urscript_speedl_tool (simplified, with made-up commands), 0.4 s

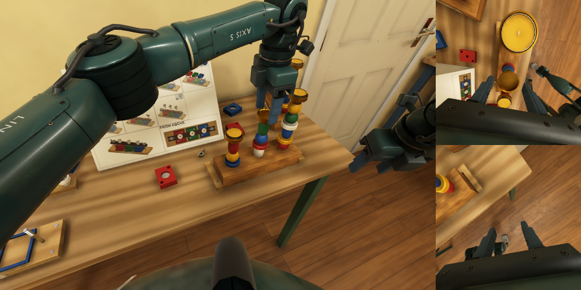R 343 361 296, 2 97 25, 100 0 -5, 53. L 119 289 417, 2 100 0, 27 -1 -96, 61. Base. Camera 503, 0 70 72, 100 0 0

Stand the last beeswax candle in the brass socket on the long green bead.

right: speedl(in_tool([0.000, 0.000, 0.000, 0.00, 0.00, 0.00]), a=5)
right: rq_move(132)
left: speedl(in_tool([-0.149, -0.019, -0.125, 0.01, 0.19, -0.32]), a=5)
left: rq_move(131)
set_base([0.000, 0.000, 0.000])
